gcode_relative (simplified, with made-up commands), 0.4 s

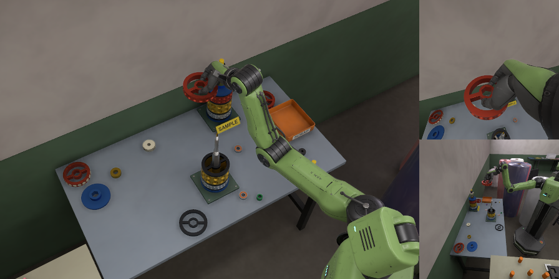R 632 -422 562, 57 16 -81, 31 -95 3, 19, tips 15 24 124, 14 70 125, 7 45 63, -10 43 56. Base. Camera 309 467 1590, 18 -55 -81, -94 -33 2

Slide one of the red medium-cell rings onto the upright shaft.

G91 G1 X0.0 Y0.0 Z0.0 A0.0 B0.0 C0.0 S3.2
M100 (base) -70.4 0.0 0.0
